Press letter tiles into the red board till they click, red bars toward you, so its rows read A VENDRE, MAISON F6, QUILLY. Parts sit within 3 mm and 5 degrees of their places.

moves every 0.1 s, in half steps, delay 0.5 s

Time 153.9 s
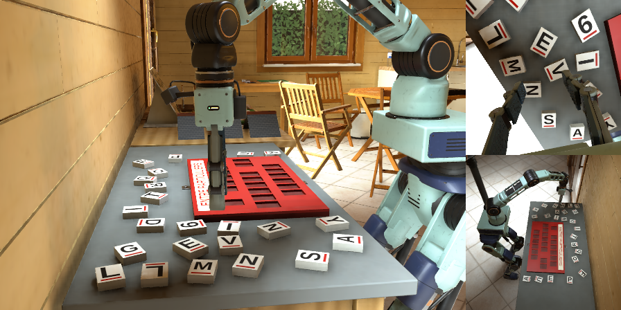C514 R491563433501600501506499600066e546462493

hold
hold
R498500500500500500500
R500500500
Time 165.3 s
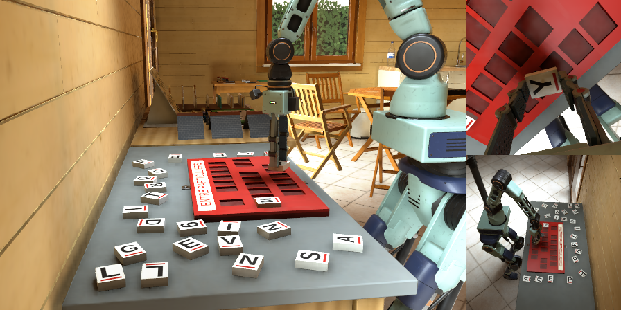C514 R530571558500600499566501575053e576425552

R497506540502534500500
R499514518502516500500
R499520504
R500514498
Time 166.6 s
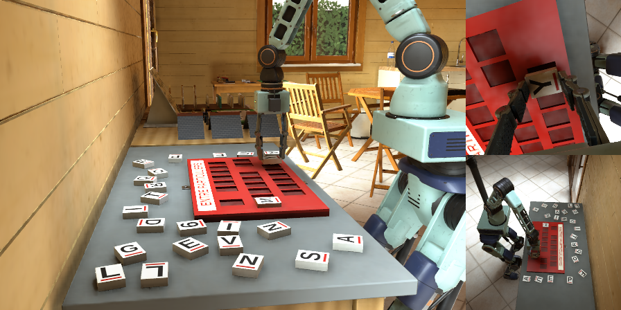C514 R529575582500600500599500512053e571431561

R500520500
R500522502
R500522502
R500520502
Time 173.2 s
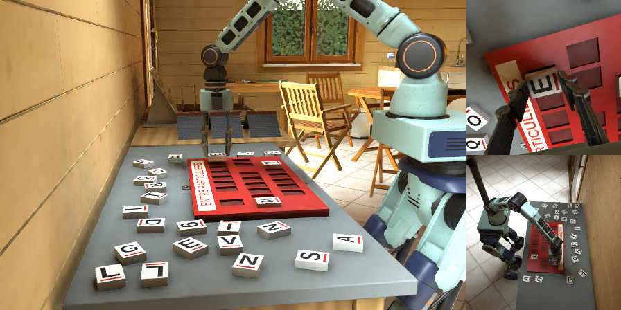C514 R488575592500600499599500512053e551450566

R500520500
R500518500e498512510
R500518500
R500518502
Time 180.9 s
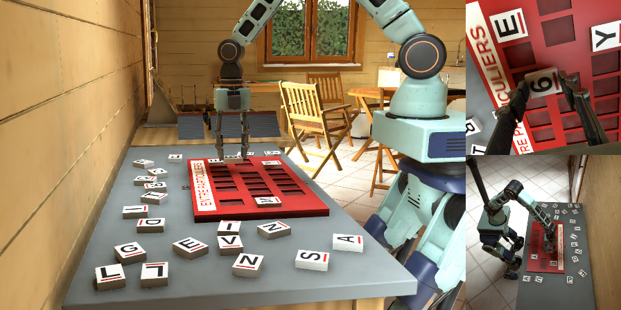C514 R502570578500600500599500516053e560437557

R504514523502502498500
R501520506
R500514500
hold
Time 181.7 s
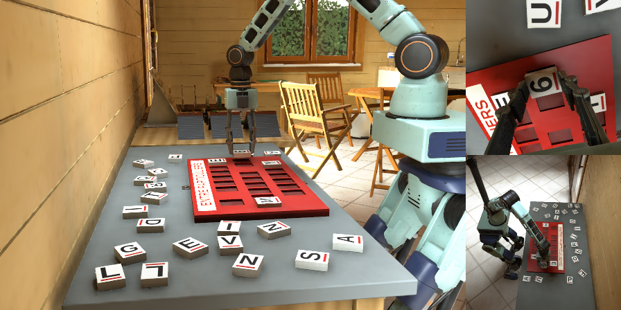C514 R507575601500600500599500512053e561443570

R500522500500498502500
R500518500
R500516500500500500500
R500516500
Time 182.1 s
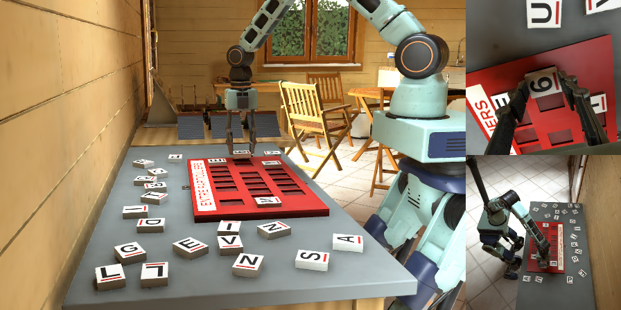C514 R507575600500600500599500513053e561443570

R500520500
R500524500
hold
R500520500
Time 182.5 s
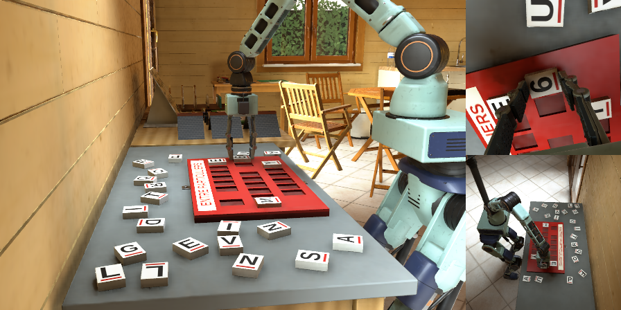C514 R507579600500600500599500513053e559445571

R500510500
R500502500
R500500500
hold
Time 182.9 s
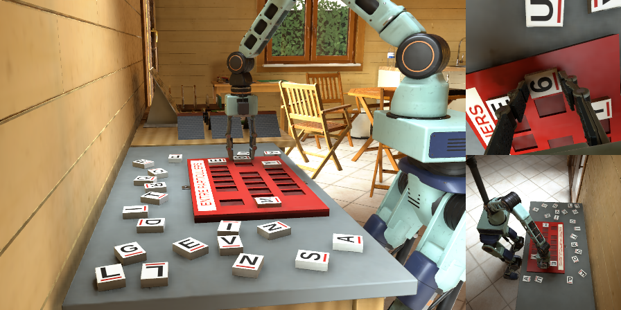C514 R507579600500600500599500513053e559445571

hold
R500498500498500500513
hold
R500500500
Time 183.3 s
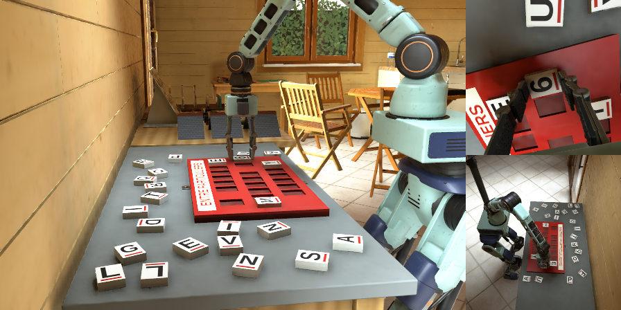C514 R507579600500600500599500513053e559445570

hold
R500494500e507496505
R500480500
R501476508500502500500
R502478521500506500500
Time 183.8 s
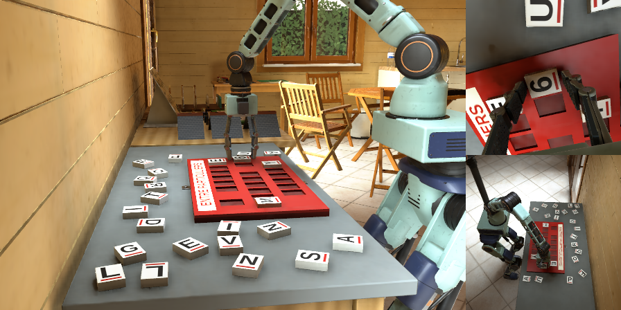C514 R507579600500600500599500513066e559445571

R506486544500512500500
R510492571500520500500
R515500586500524500500
R514504592500526500500
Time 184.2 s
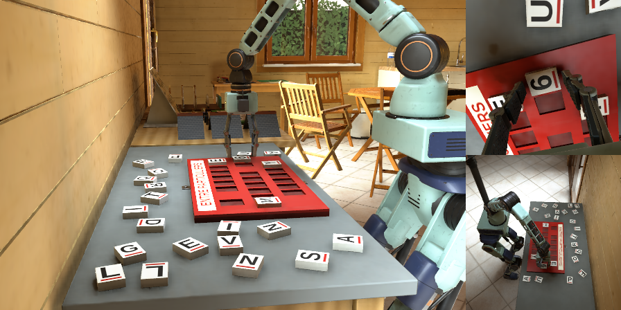C514 R507575601500600500599500512066e561443571

R513510577500522500500
R507514554502516500500
R503512529502508500500
hold
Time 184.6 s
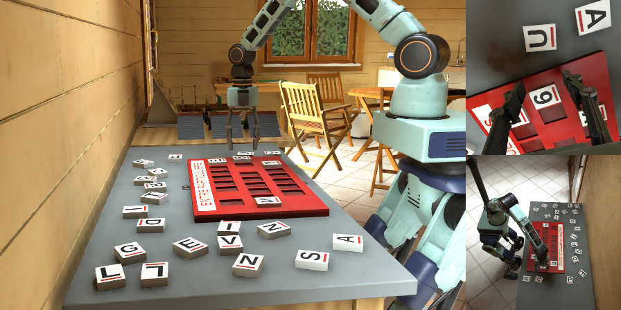C514 R510574617500600500600500497066e563445576

hold
hold
hold
R500512502500502500500
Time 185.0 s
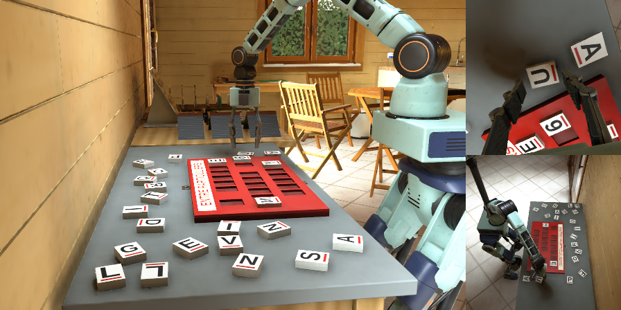C514 R511576627500600500599500487066e562451582

R500524502
R500528500
R500524500500500502478
R500514500
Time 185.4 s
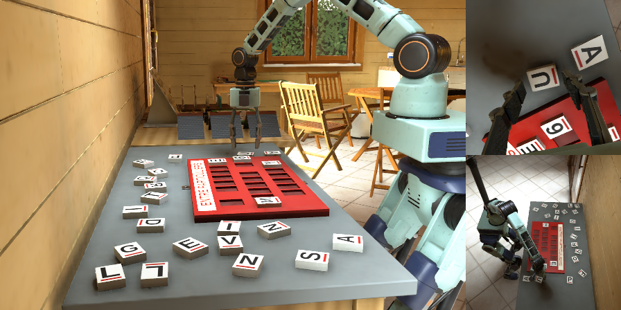C514 R511576628500600500599500487066e562451582

R500506500
hold
hold
hold
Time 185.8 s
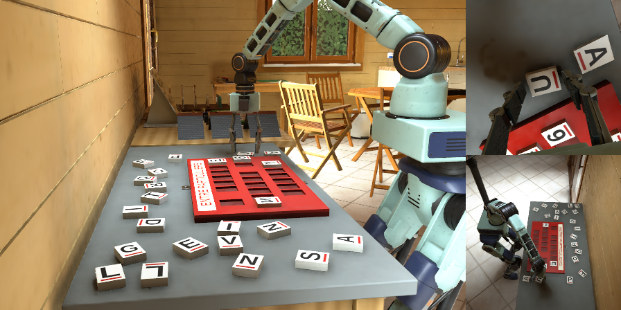C514 R511581628500600500599500486066e561454583

hold
hold
R500480500
R501460496
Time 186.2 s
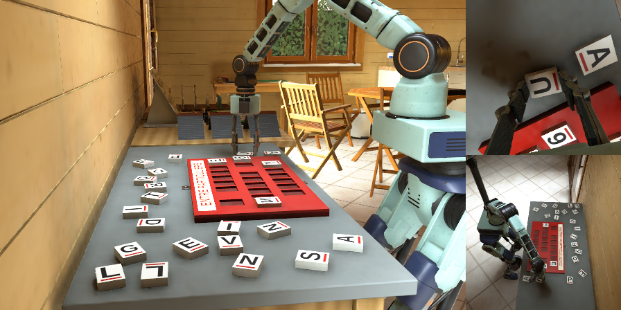C514 R511582628499600500599500486053e561454583

R505454485500498500500
R510460465e518462477
R518470434500494498500e520454465
R524482409500492498500
R526490391500492500500
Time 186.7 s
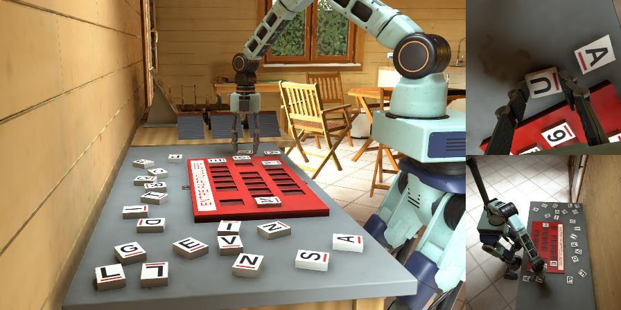C514 R511578628499600500599501486053e562451582

R529496383498492500500
R531498382498490498500
R531500382498490498500
R531500384498490498500
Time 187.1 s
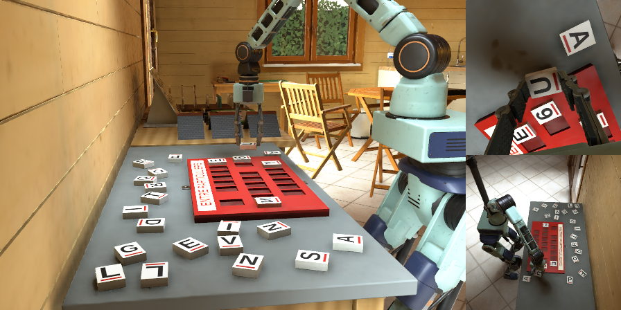C514 R515571611499600501600501491053e566441574

R531500386498490500500
R531500384498492500500e517474452
R531500384498492500500e517478452
R531500384498490498500e513482448
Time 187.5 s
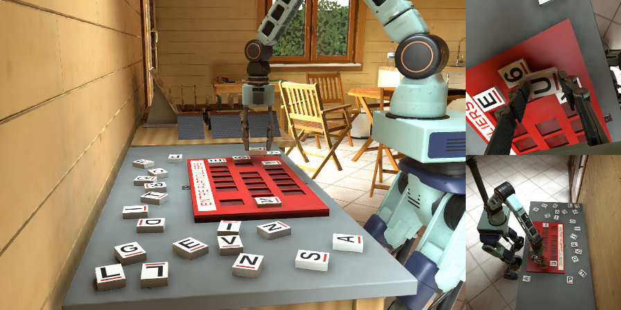C514 R521571588499600501600501497053e570432561

R531500386500490498500e511484449
R528502389500490500500e509488451
R526502399498492500500
R519504426498494500500
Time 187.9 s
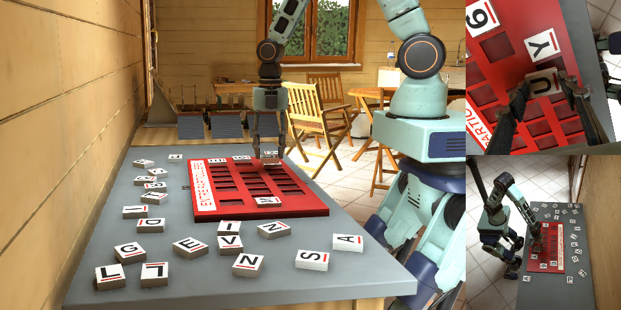C514 R527571562499600500600501504053e573426549

R512508453498496500500
R506514479
R501520494
R498514500
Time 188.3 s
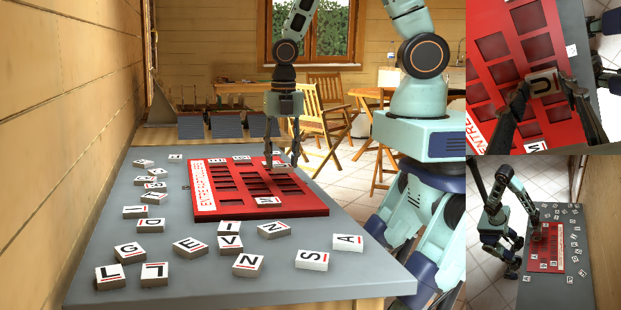C514 R534571538500600501599500511053e575423537

hold
hold
hold
R500510502
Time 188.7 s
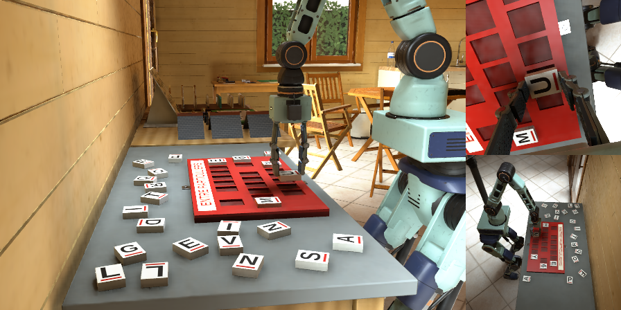C514 R535574531500600500599500513053e573424534

R500520502
R500522502
R500518500
R500516500
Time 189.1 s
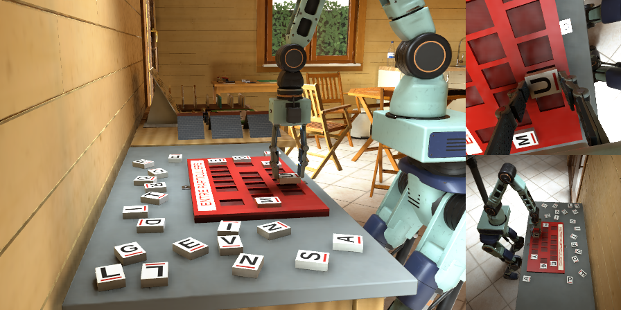C514 R535574531500600500599500513053e572424534

R500518502
R500518502
R500520502
hold
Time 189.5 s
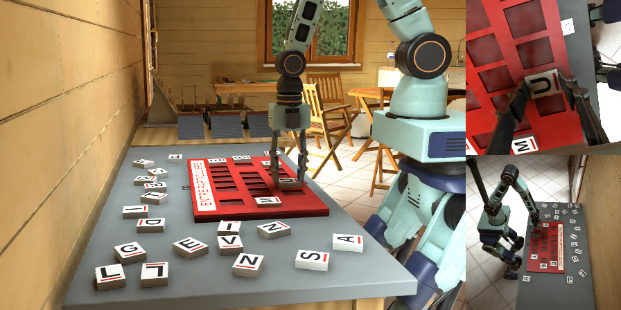C514 R535578531500600500599500513053e568427534

hold
R500510502
R500500502
R500498502
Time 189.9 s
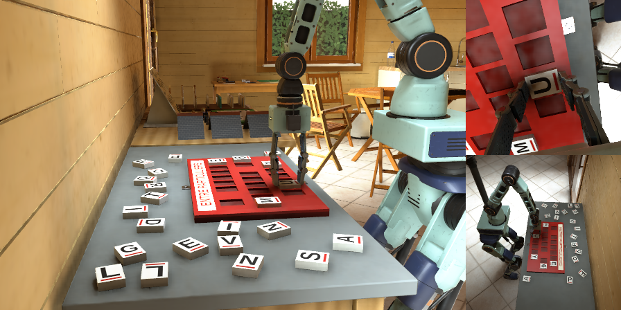C514 R535579531500600500599500513053e567427534

hold
hold
R500500500
hold
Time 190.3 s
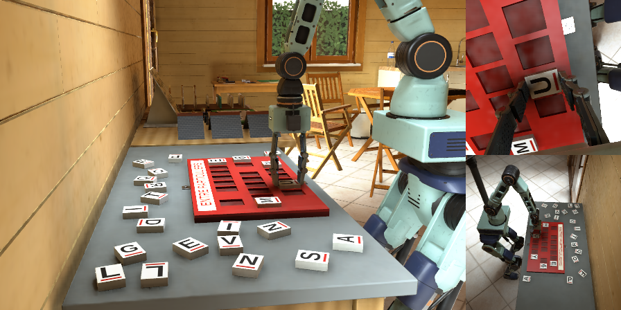C514 R535579531500600500599500513053e568427534

hold
hold
R500500500500500500513
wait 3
R500494500
R500482502
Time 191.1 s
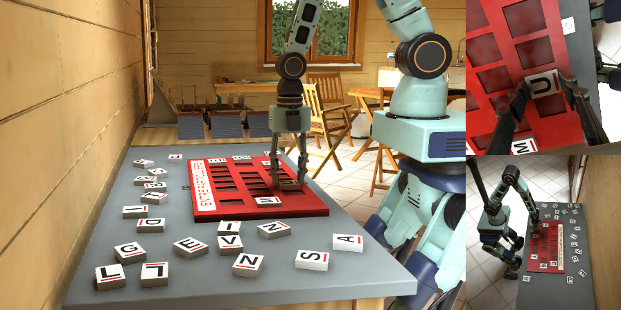C514 R535579531500600500599500513055e568427534

R497476495500496500497
R489478482500488500500
R477484459500476500500
R462490430500460498500
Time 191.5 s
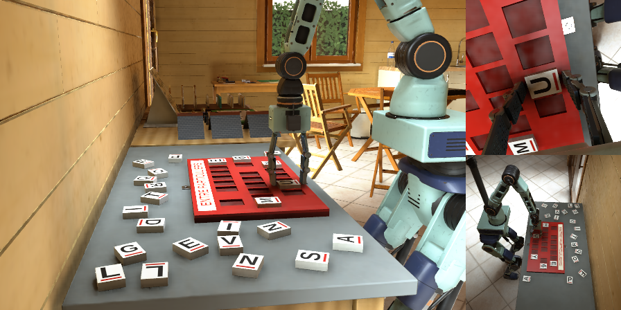C514 R535578531500600500599500513066e568427534

R446494407500446500500
R439498396500440500500
R438500391500438500500
R435500385500436500500
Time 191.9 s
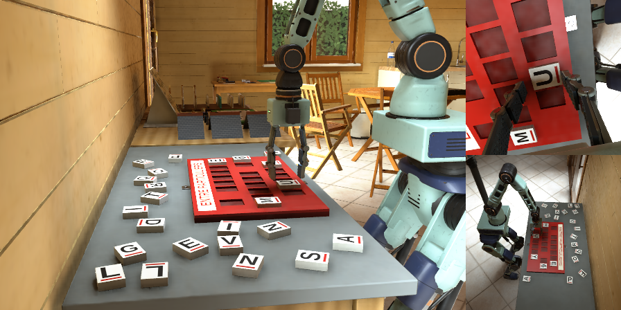C514 R532574527500600500598501522063e572425533

R437502387498436500500
R437502389498436502500e452546475
R438504393498438502500
R440506394498440502500
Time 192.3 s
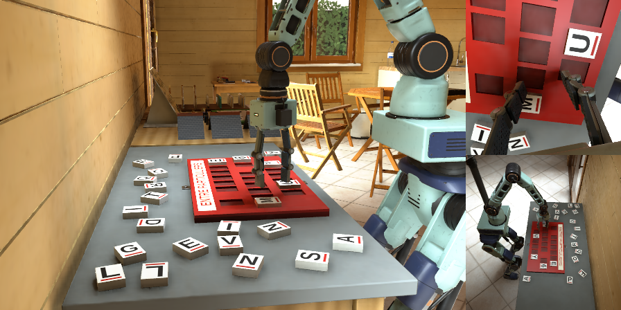C514 R520573505500600501579499562063e564430525

R449508410498448502500
R463512436498464502500
R478512464498478502500
R490508486
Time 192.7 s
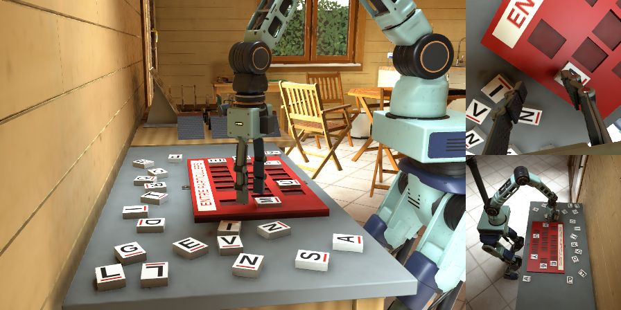C514 R505573480500600501540499592063e553440518

R498502498
hold
hold
R500514500
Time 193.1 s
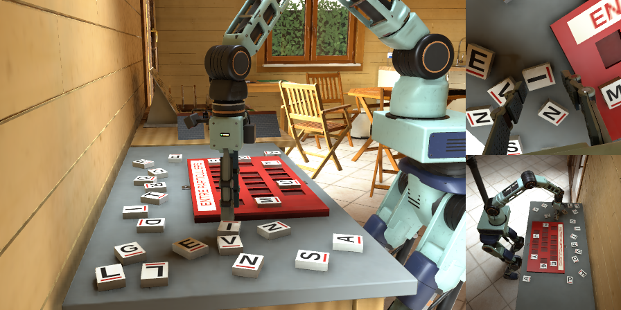C514 R497576466500600500512500599063e546449512

R500526500500502500500
R500528500
R500522500500500500481
R500514500
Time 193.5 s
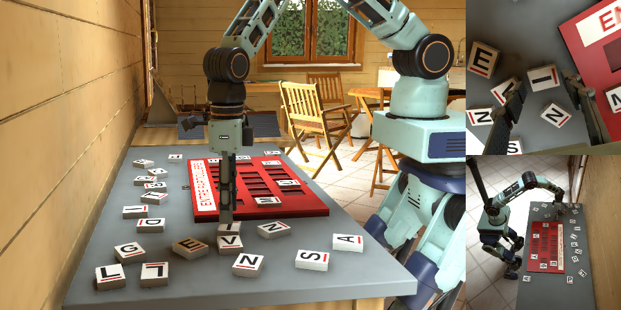C514 R497576465500600500511500599063e546450512

R500506500
hold
hold
R500480500
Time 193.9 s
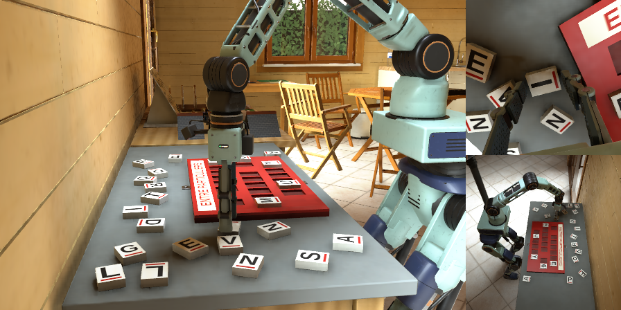C514 R497581465500600500512500599060e544453511

R502460502500502500500
R508452514500508500500
R516462533500516500500
R527472564500530500500
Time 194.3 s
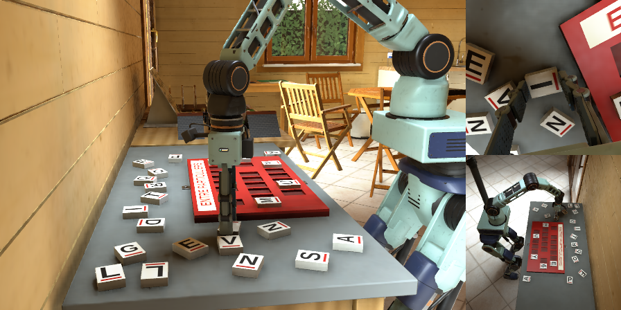C514 R497582465500600500512500599053e544453511

R541482591500542498500
R548490604500550498500e541452546
R551496611502554498500e541456546
R549498610502552498500e540460540
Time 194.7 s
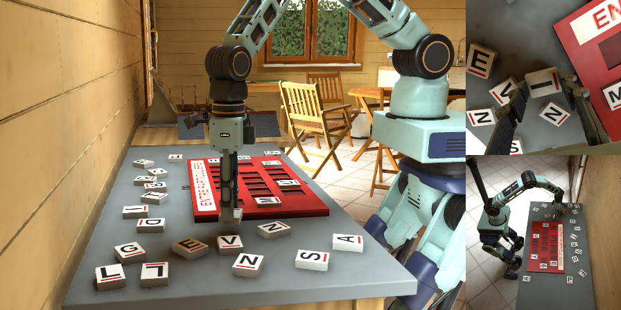C514 R498573469499600500518501598053e549446514

R551500613500554498500
R551500613500554498500
R551500613500554498500
R551500613502554498500
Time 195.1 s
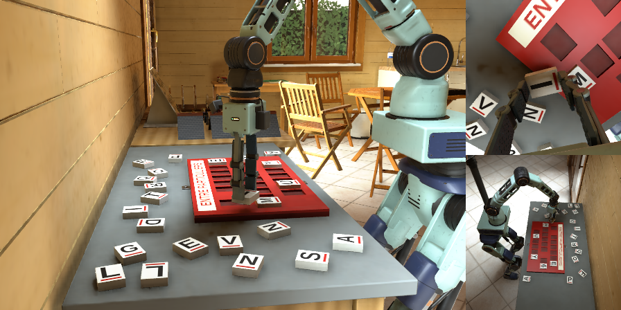C514 R510571493499600500556501583053e558435523

R551500613502554500500
R548502604502550500500
R544502595500546498500
R534504573500534498500
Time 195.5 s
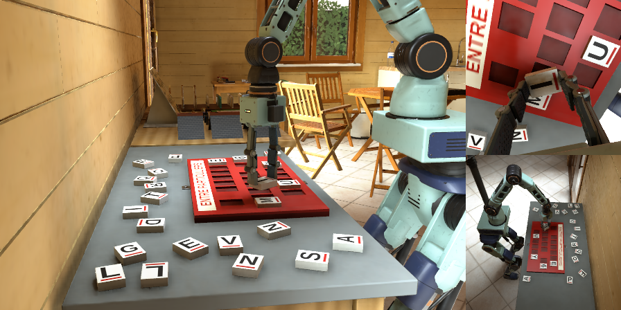C514 R520570515500600499581501558053e567428532

R520506544502520498500
R509514520502510498500
R501520504
R500514500
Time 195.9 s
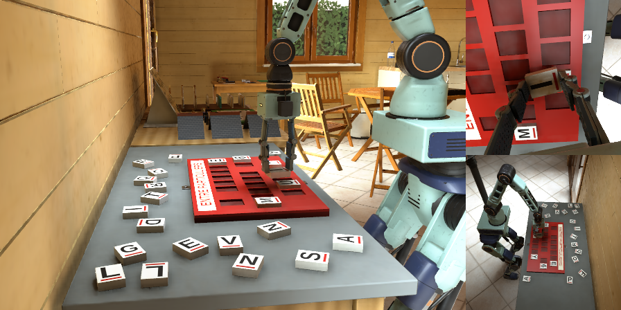C514 R531571538499600499597501522053e574424539

R500504500
hold
hold
R500510500
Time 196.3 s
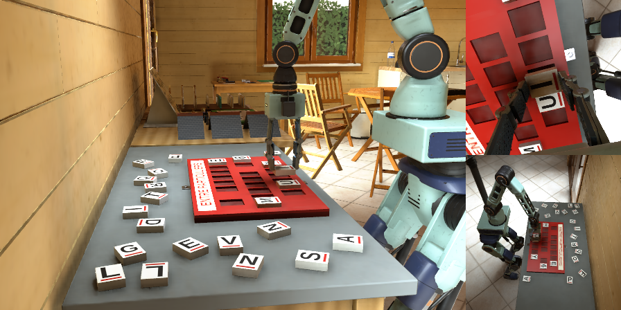C514 R533574545500600500599500513053e573425541

R500520500
R498520500
R498516500
R500516500
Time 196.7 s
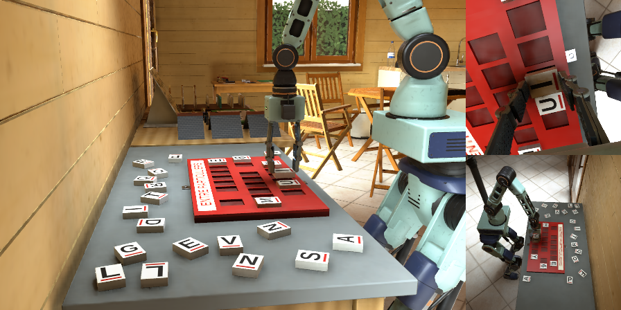C514 R533574545500600500599500513053e572425541

R500518500
R500518500
R500522500502500500500
hold
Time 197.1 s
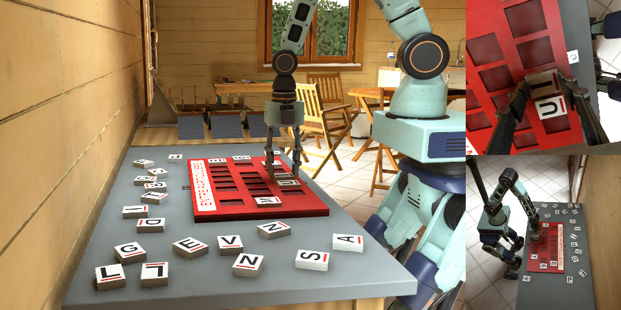C514 R533578544500600500599500513053e568428541

R500520500
R500510500
R500500500
R500498500
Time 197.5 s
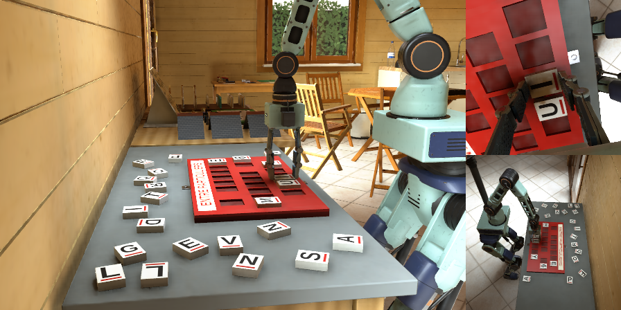C514 R533579544500600500599500513053e567428541

hold
hold
R500496500500500500513
hold
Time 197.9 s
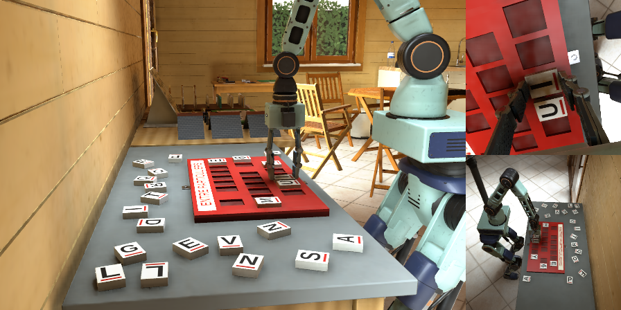C514 R533579544500600500599500513053e568428541

R500498500
hold
R498494500
R500482500
R500466500
R500450500e548476505
